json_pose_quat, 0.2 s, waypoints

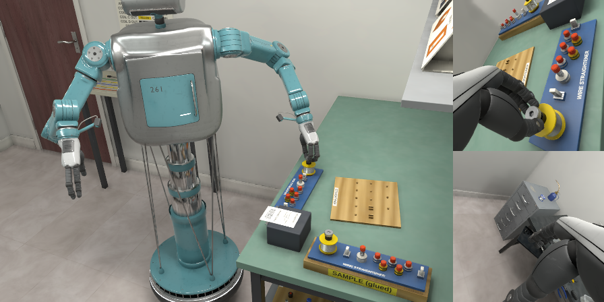R 492 -282 1081, 0 0 -100, 100 0 0, 96, tips 15 -12 123, 21 106 124, 4 106 125. L 222 502 903, 0 0 -100, -96 -27 0, 16, tips 16 -31 124, 24 -62 125, 6 -63 125. Base. Camera 1627 84 1778, -87 6 -49, 11 99 -7
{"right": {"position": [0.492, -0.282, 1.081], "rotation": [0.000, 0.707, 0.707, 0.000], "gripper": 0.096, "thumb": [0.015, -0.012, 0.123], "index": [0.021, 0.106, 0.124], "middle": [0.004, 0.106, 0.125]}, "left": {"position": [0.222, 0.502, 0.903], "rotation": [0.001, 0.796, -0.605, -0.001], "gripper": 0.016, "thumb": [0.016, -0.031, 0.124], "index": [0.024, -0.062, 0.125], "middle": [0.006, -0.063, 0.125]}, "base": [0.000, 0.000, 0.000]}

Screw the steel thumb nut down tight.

{"right": {"position": [0.492, -0.283, 1.081]}, "left": {"position": [0.222, 0.504, 0.904], "rotation": [-0.001, 0.793, -0.609, 0.000], "gripper": 0.002, "thumb": [0.015, -0.039, 0.122], "index": [0.023, -0.055, 0.123], "middle": [0.006, -0.058, 0.123]}, "base": [0.000, -0.001, 0.000]}
